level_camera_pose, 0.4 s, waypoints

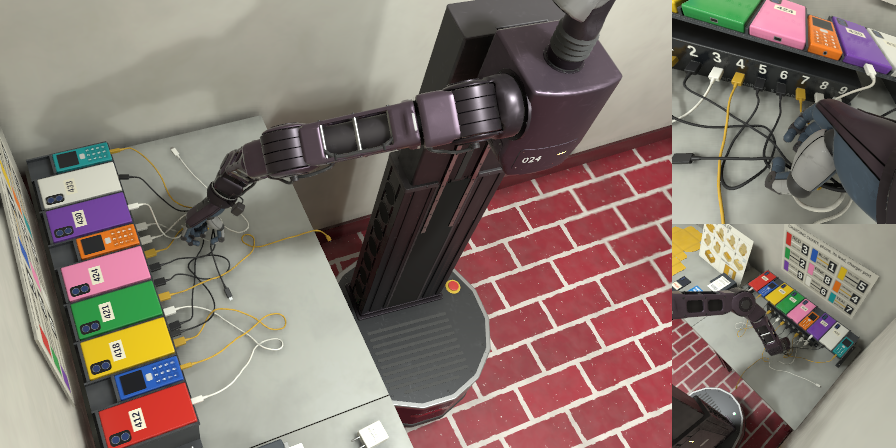R -108 1407 802, 18 91 -36, -98 15 -11, 12, tips 15 22 90, 15 57 91, 5 36 63, -8 34 55, -18 33 50. Base. Camera 1450, 11 84 53, 99 -12 0
R473852450518591464402515489012t500500500i500500500m500500500r500500500l500500500 B500500500

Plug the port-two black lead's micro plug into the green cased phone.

R478846443517591462405506470012m499501500l500500501
